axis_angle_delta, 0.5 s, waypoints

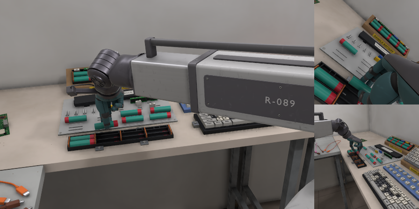R 686 263 33, 0 0 -100, 95 -31 0, 13, tips 15 34 121, 24 61 123, 6 62 122, -8 28 66, -17 31 57. Base. Camera -117 513 494, 80 -41 -44, -47 -88 -4

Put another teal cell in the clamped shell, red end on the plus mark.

position: -1.7 0.5 -0.6; rotation: 0.05 1.00 0.03 0.3; gripper: 0.0; thumb: 0.2 1.6 -0.6; index: -0.1 -0.7 -0.2; middle: 0.0 -0.9 -0.3; ring: 0.0 0.0 -0.2; little: 0.0 0.0 0.1
base: 0.0 0.0 0.0
